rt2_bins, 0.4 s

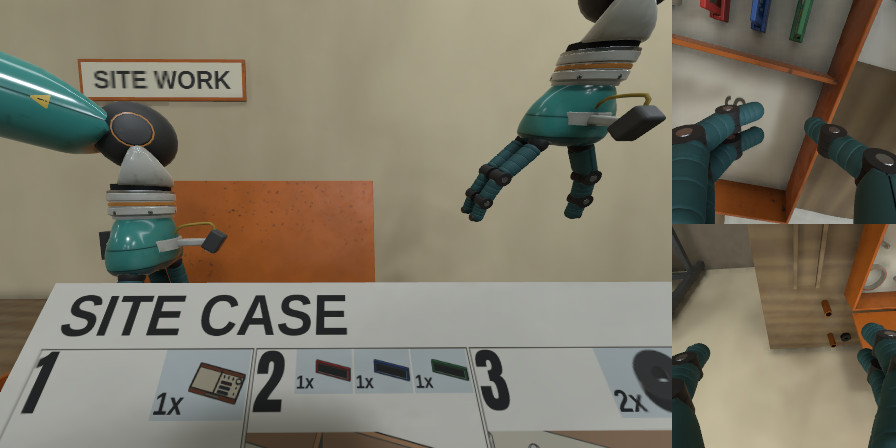R 520 -263 301, 42 2 -91, -1 100 1, 126, tips 0 -72 145, 12 71 147, -12 71 146. L 459 216 145, 0 -1 -100, -98 -20 0, 33, tips 0 26 145, 12 -24 147, -12 -24 146. Base. Head 0 5. Camera 200 0 307, 100 0 -9, 0 -100 0

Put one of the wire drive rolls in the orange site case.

0 128 128 128 128 128 128 0 128 128 128 128 128 128 128 128 128 110 186 130 128 128 155 175 128 130 128 128 126 128 128 126 128 128 128 128 128 128
